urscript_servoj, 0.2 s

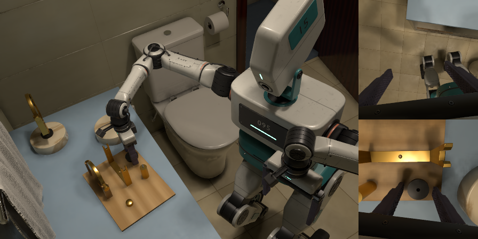R joints 113 80 -115 105 -86 87 -138, 402 -436 781, 0 0 -100, -30 -96 0, 70. L joints 147 50 -108 117 -47 98 -115, 312 204 1004, 0 0 -100, 0 -100 0, 128. Torso joints 206. Base. Camera 838 450 1928, -43 -55 -72, -71 70 -11
servoj([1.9801, 1.3884, -2.0028, 1.8331, -1.5053, 1.5226, -2.4144]) # right
rq_move(116) # right
servoj([2.5609, 0.8648, -1.8865, 2.0450, -0.8130, 1.7096, -2.0097]) # left
rq_move(0) # left
set_torso([0.206])
set_base([0.000, 0.000, 0.0000])

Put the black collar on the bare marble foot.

servoj([1.9838, 1.3888, -2.0062, 1.8339, -1.5049, 1.5223, -2.4142]) # right
rq_move(196) # right
set_base([0.000, 0.000, 0.0001])
